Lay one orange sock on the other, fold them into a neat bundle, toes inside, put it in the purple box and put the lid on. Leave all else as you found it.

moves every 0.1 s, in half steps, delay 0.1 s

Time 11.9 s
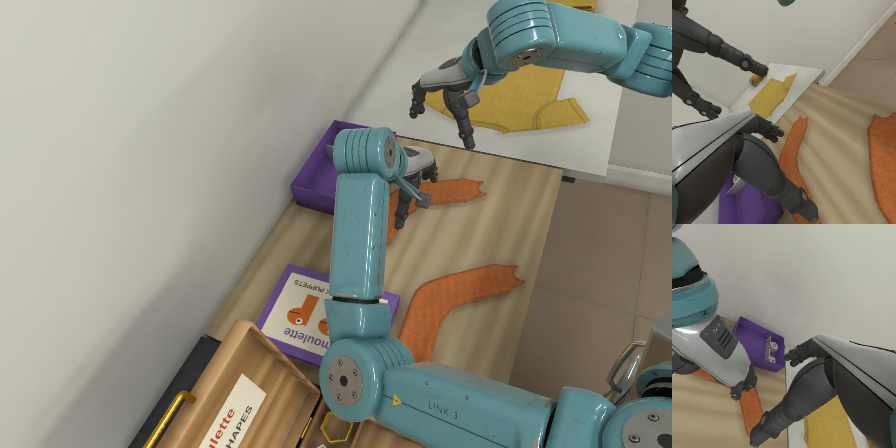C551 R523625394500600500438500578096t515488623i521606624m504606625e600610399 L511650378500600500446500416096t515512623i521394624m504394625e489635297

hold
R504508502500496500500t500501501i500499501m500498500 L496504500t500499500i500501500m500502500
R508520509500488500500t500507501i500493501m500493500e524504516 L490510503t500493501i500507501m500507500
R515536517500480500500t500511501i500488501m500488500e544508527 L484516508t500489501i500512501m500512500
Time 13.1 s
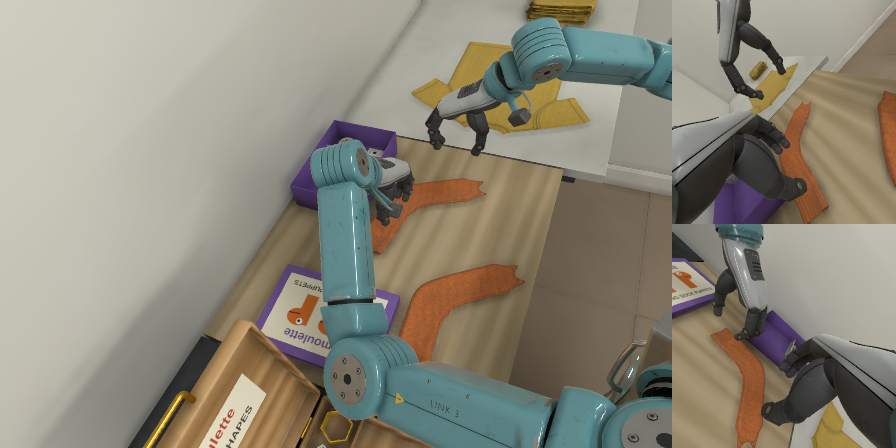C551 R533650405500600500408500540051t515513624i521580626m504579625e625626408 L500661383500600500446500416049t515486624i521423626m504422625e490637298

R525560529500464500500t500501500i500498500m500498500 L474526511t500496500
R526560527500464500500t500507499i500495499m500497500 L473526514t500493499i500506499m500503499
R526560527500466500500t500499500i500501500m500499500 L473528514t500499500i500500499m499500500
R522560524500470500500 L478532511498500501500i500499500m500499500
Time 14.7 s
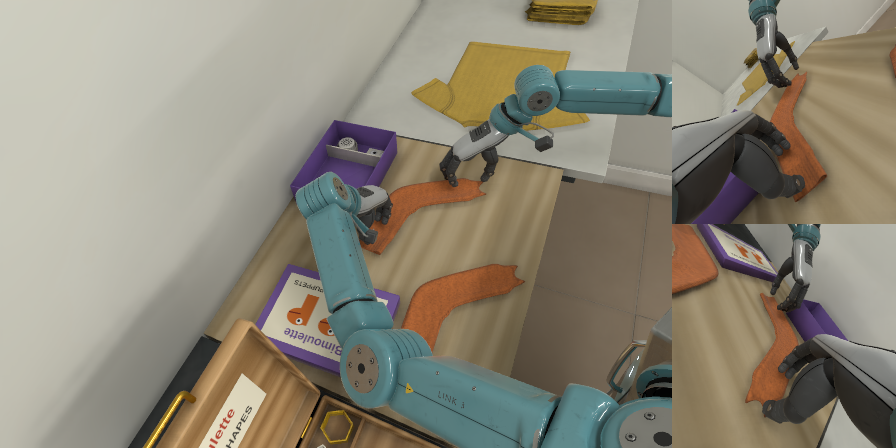C551 R542682414500600500400500499046t515516624i521577625m504578626e636638405 L491682387500600500446499416042t515482624i521425625m504424625e494640301

R498522497t500502500i500499500m500499500 L496522498t500498500i500502500m500501500
R500522500t501512498i500492499m500495499 L500524500t501488498i500509498m500505499
R500520500t499493501i500503501m500501501 L500520500t499506502i500496501m500500501
R500512500 L500512500
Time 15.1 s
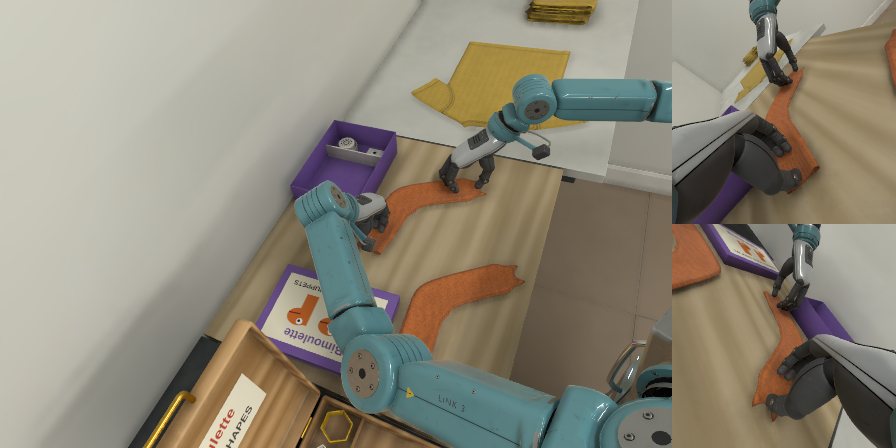C551 R541685413500600500400500499032t516525623i521572625m504573625e636639404 L490686386500600500446500416028t516473623i521432625m504428625e495642300

Rt499492501i500505501 Lt499509501i500493501
Rt500495501i500505501 Lt499508501i500495501
Rt500496501i500506501m500503501 Lt500508501m500498501
Rt500496501 Lt500507501i500496501
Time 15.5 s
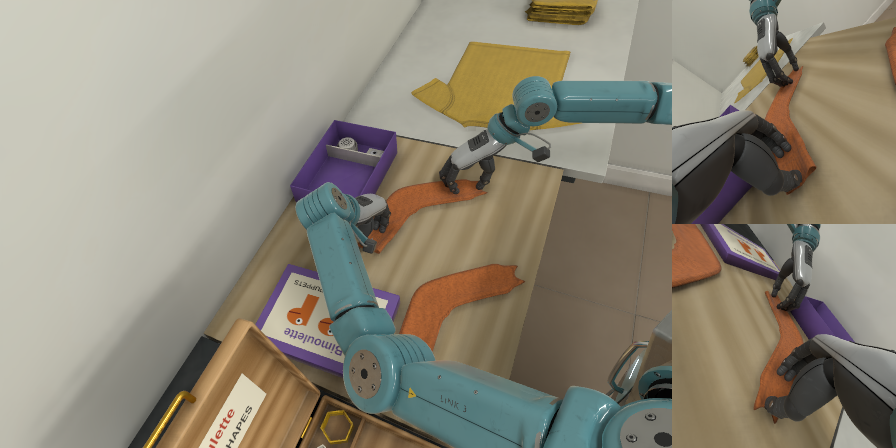C551 R541686413499600500400499499037t515521624i521572625m504573625e636640404 L490686386500600500446500416033t515477624i521429625m504429625e495642300

Rt500496500i501506500 Lt500507501i500495501
Rt500503500i500496500m500496500 Lt500498500i500502500m500504500
R500506500t500505500 L500508500t500496500i500504500m500505500
R497504499t500504500m500495500 L501506502i500504500
R494504501t500504500i500495500m500495500 L502506503t500496500i500504500m500505500
R493504500t500504500i500495500m500495500 L503506505t500496500i500504500m500505500
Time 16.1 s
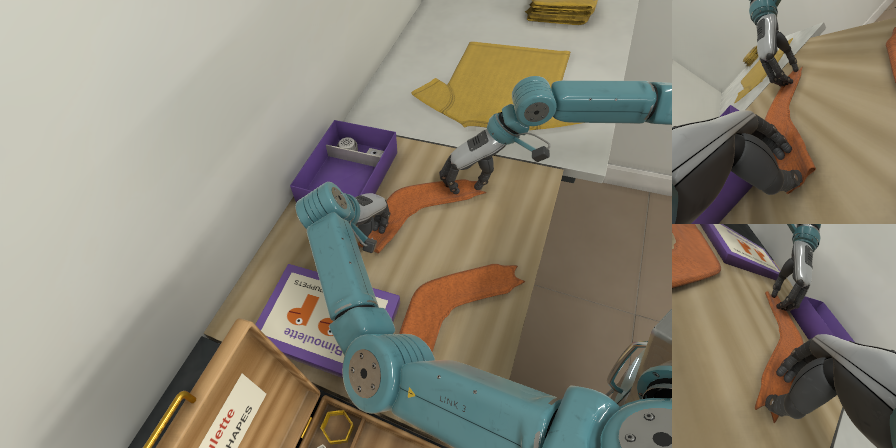C551 R541686413499600500400499499030t515524624i521569625m504570625e636640404 L490686386500600500446500416027t515475624i521432625m504433625e495642300

R491504501t500504500i500495500m500495500 L504506507t500496500i500504500m500505500
R491504501t500504500i500495500m500495500 L504506507t500496500i500504500m500505500
R491504501t500504500i500495500m500496500 L504504507t500496500i500504500m500505500
R491504501t500504500i500496500m500496500 L504504507t500496500i500504500m500505500
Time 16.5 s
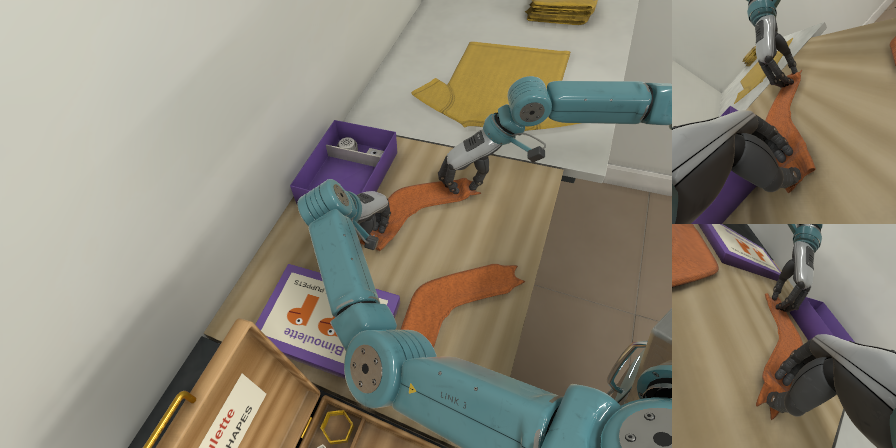C551 R539686413500600500400500499020t515528624i521562625m504564625e634640404 L491686387500600500446500416018t515471624i521438625m504438625e496641301

R491504501t500504500i500496500m500496500 L504506507t500496500i500504500m500505500
R491504501t500505500i500496500m500496500 L504504507t500495500i500503500m500505500
R491504501t500505500i500496501m500496501 L504504507t500495500i500503500m500505500
R491504501t500505500i500496501m500496501 L504504507t500495500i500503501m500505500
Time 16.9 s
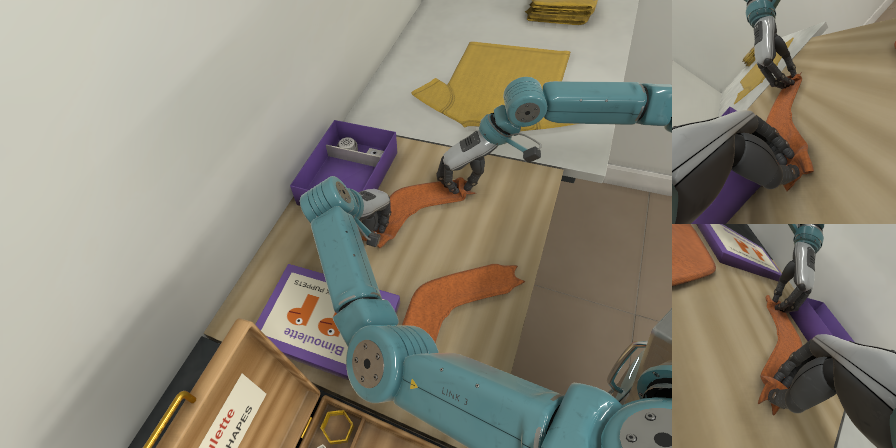C551 R537686413500600500400500499009t515533625i521556625m504558625e632640403 L492686389500600500446500416008t515467624i521443625m505444625e496641303

Rt500505500i500496500m500496500 L503504505t500495500i500503501m500505500
R497500499t500506500i501495499m500495500 L502500503t500494500i500504500m500505500
R497490499t500506500i501495499m500495500 L501492502t500494500i501506500m500505500
R499474498t500507499m500495500e501484509 L502476499t500492500i501506499
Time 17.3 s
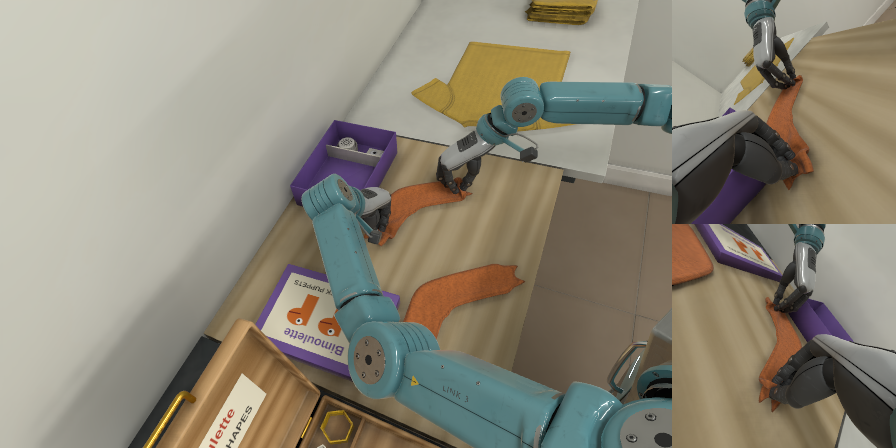C551 R536685413500600500400500499000t515537625i521551626m504552625e630639404 L492685390500600500446499416000t515463625i521447626m504450626e497640304

R500452493t500509499m500495500e503476512 L500452493t500495499
R503440482t500509497i499495498m500498499e503476512 L504440479t501484495i498508497m500506497
R503440463t502524491i497485494m500493496e506480510 L508442455t503470487i497517492m501511494
R505450443t504537482i496476488m501488492 L511452433t506458478i496525487m501515491
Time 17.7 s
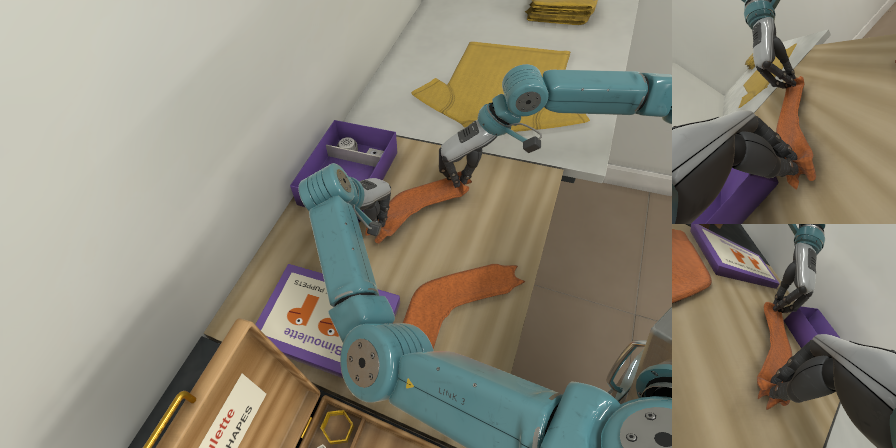C551 R536677411500600500400500499000t515538626i522551626m504550627e631635405 L493677388500600500446500416000t515462626i522450626m504451627e494639301

R505462424500496500500t506542478i497472485m501486492 L511460414500498500500t506458477i497525486
R504476414500494500500 L512474401499494498500e469514402
R499490409499490498500 L511490395499490498500
R496498409499488498500 L507500393499488498500t506460478
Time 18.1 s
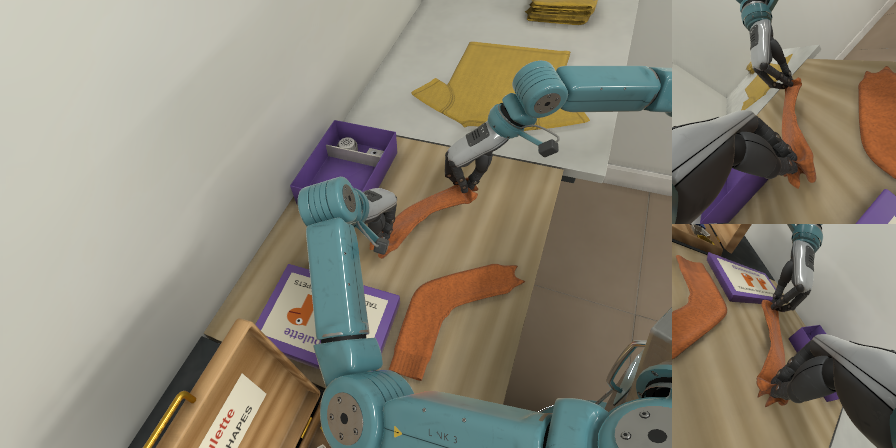C551 R537668394500600500400500496000t514539626i521550625m504549626e630634406 L495668368499600500449500414000t514460625i522450626m504451627e486643279

R496504409500486500500 L507506393499488498500
R496506409500486500500 L505506394499486498500
R496506413500486500500 L506506398499486498500
R495504423498488501500 L504506411499488498500
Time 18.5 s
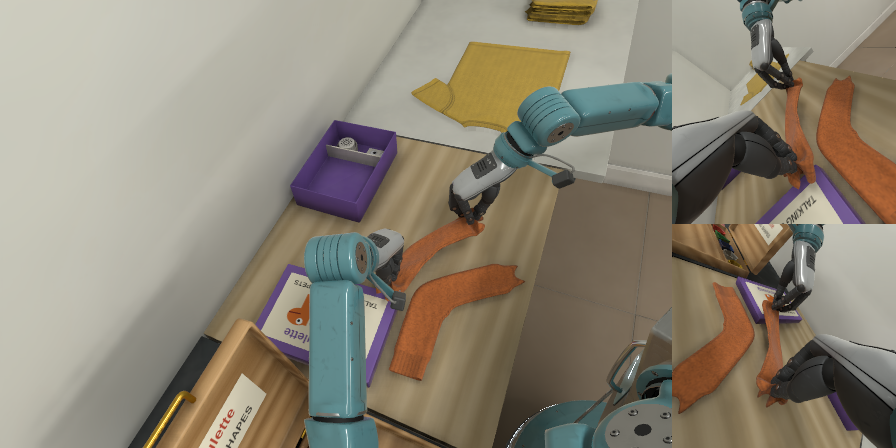C551 R536669377500600501401500487000t514539626i521550625m504549626e626637404 L496669348499600500456500410000t514460625i522450626m504451627e484643260

R496504444497492499500 L503504435499492498500
R498502466499496498500 L502502461
R499502487 L501502483
R501502497500498500500
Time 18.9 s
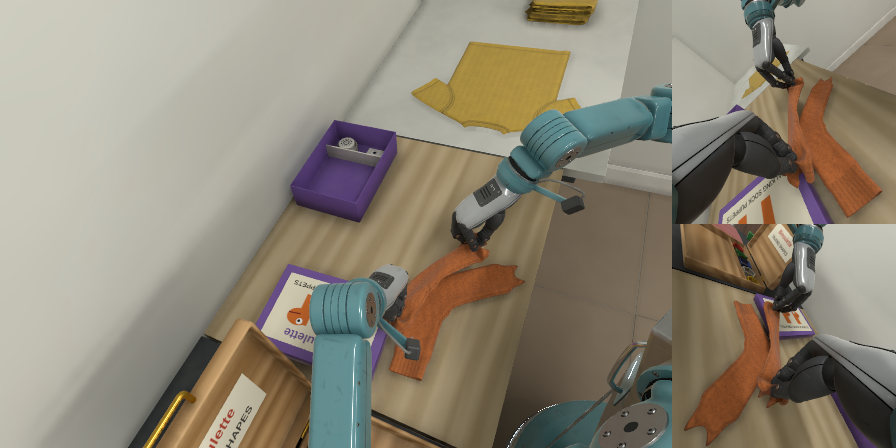C551 R535669365500600500402500481000t514539626i521550625m504549626e622639401 L497669334500600500462500408000t514460625i522450626m504451627e485639243

hold
hold
hold
hold
R506514494 L505514492
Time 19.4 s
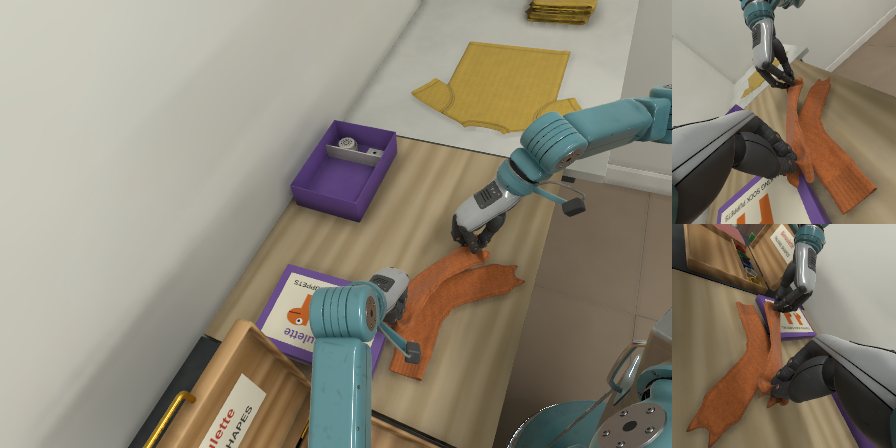C551 R535670364500600500402500480000t514539626i521550625m504549626e622639401 L497670333500600500462500408000t514459625i522449626m504451627e485639243

R512528486 L514528484
R520534476 L520534476
R523530472 L523530472
R520520476 L519520474
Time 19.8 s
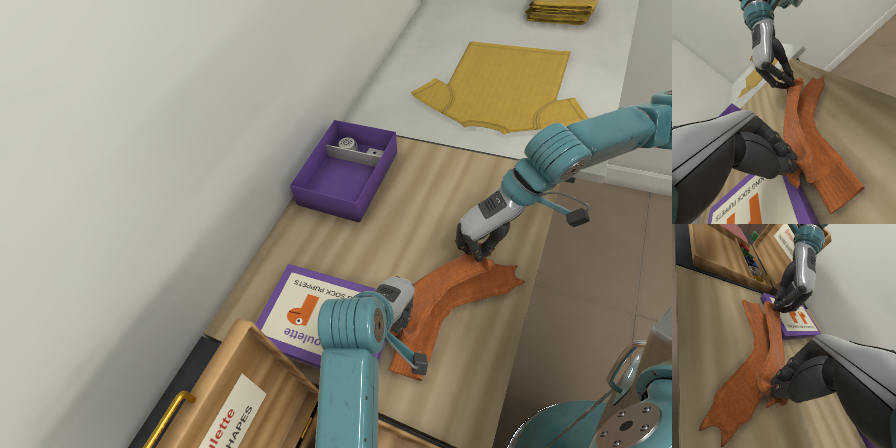C551 R538674361500600500402500481000t514539626i521550625m504549626e624642400 L500674330500600500462500408000t514459625i522449626m504451627e486639239

R516512481 L516512481
R509504488 L510504489
hold
R500500500 L500500500
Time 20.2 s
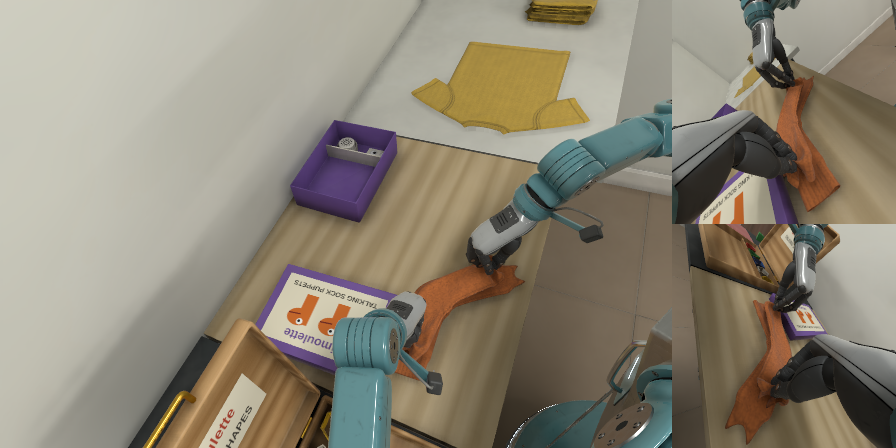C551 R541677357500600500402500481000t514539626i521550625m504549626e626645399 L503677326500600500462500408000t514459625i522449626m504451627e487637234

hold
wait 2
R502500499t505536482i497478489m500491494 L499500498t505466482i497521489m501512492
R504500500t502512494i500502500m500508499 L498500497t503489494i499500498m500494498
R508498502t501481500i500524501m500529502 L496498493t501517499i499481501m500479499
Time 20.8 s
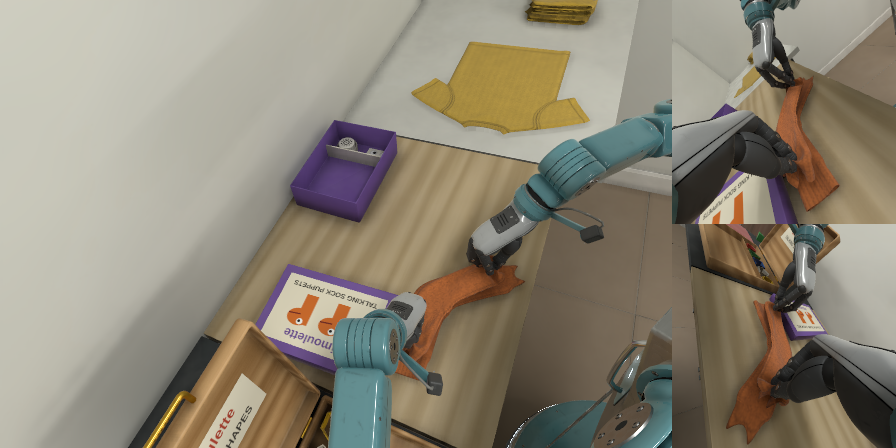C551 R542677357500600500402500480000t514540625i522551626m503550625e626645399 L503677326500600500462500408000t514459625i522449626m503449626e487636233

R509496504t502474500i500528501m501531501 L497496490t501528500i500468501m501472500
R511496503t501466500i499526499m501523500 L497496490t501533500i499471499m501476500
R511498503t500481499i499516498m501511498 L495498489t500518500i500485498m500486499
R510498501t500493499i500507499 L494498487t500506500i500497499
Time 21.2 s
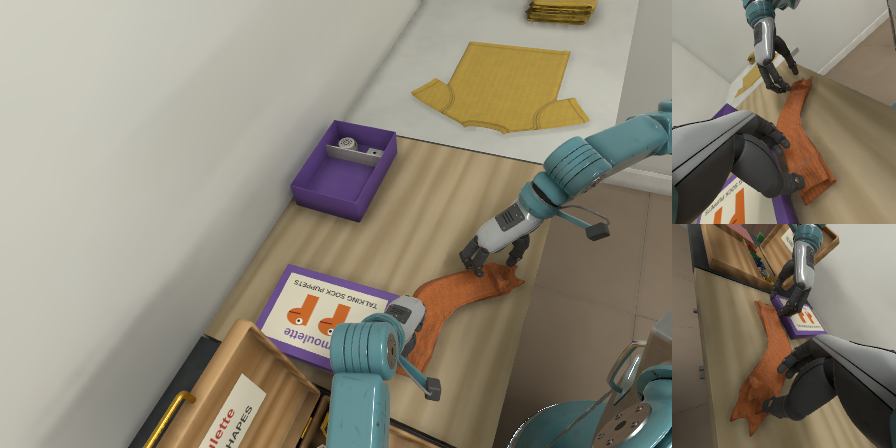C551 R544677358500600500402500480054t516511625i521580626m504581626e628645400 L502677323500600500462500408053t515488624i521418625m504421625e487634231

R513498502 L495496484m500498500
R514502501499500503500 L492490475500498500500t500499500
R514506501500500504500 L486484462i500501500
R514508501500500504500 L484482454
